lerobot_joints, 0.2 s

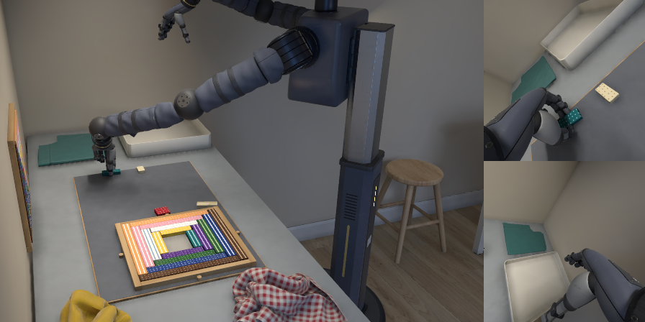R joints 95 12 -71 80 -123 95 -119, 622 4 430, 0 0 -100, 100 0 0, 96, tips 15 -12 123, 21 106 124, 4 106 125, -13 107 122, -28 104 102. L joints 55 23 -21 20 70 -62 -79, 669 346 25, 0 0 -100, -65 76 0, 21, tips 15 -27 124, 23 -64 125, 6 -63 126, -9 -41 64, -21 -39 58. Torso joints 782. Base. Camera -517 1609 804, 43 -81 -40, -88 -47 1
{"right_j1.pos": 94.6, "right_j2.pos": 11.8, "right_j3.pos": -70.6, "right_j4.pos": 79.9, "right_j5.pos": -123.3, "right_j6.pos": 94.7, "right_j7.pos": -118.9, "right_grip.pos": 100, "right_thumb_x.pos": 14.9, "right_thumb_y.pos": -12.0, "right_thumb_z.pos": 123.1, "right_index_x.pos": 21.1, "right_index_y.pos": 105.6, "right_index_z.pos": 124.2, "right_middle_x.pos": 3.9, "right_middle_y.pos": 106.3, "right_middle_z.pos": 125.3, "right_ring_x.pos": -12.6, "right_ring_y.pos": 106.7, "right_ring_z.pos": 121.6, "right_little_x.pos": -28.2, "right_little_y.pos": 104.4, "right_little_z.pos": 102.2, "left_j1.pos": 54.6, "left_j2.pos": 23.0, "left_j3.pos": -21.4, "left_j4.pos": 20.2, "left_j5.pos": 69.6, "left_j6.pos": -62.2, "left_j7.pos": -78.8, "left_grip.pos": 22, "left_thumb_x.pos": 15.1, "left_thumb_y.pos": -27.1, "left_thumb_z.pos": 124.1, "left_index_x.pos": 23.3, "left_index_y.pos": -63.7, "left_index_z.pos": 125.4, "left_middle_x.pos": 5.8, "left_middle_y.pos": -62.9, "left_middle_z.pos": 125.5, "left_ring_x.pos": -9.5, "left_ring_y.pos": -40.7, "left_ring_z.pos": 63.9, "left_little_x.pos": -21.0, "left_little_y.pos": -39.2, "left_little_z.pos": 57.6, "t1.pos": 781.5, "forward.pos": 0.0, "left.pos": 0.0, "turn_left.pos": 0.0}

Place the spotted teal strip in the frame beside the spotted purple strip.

{"right_j1.pos": 94.6, "right_j2.pos": 11.8, "right_j3.pos": -70.6, "right_j4.pos": 79.9, "right_j5.pos": -123.3, "right_j6.pos": 94.8, "right_j7.pos": -118.8, "right_grip.pos": 100, "right_thumb_x.pos": 14.9, "right_thumb_y.pos": -12.0, "right_thumb_z.pos": 123.1, "right_index_x.pos": 21.1, "right_index_y.pos": 105.6, "right_index_z.pos": 124.3, "right_middle_x.pos": 3.9, "right_middle_y.pos": 106.3, "right_middle_z.pos": 125.3, "right_ring_x.pos": -12.6, "right_ring_y.pos": 106.7, "right_ring_z.pos": 121.6, "right_little_x.pos": -28.2, "right_little_y.pos": 104.3, "right_little_z.pos": 102.2, "left_j1.pos": 50.7, "left_j2.pos": 25.9, "left_j3.pos": -21.8, "left_j4.pos": 30.8, "left_j5.pos": 68.7, "left_j6.pos": -64.9, "left_j7.pos": -72.3, "left_grip.pos": 6, "left_thumb_x.pos": 15.3, "left_thumb_y.pos": -30.3, "left_thumb_z.pos": 123.5, "left_index_x.pos": 23.2, "left_index_y.pos": -62.2, "left_index_z.pos": 124.9, "left_middle_x.pos": 6.2, "left_middle_y.pos": -62.4, "left_middle_z.pos": 125.4, "left_ring_x.pos": -9.5, "left_ring_y.pos": -41.0, "left_ring_z.pos": 63.4, "left_little_x.pos": -20.8, "left_little_y.pos": -39.1, "left_little_z.pos": 57.3, "t1.pos": 781.5, "forward.pos": 0.0, "left.pos": 0.1, "turn_left.pos": 0.0}
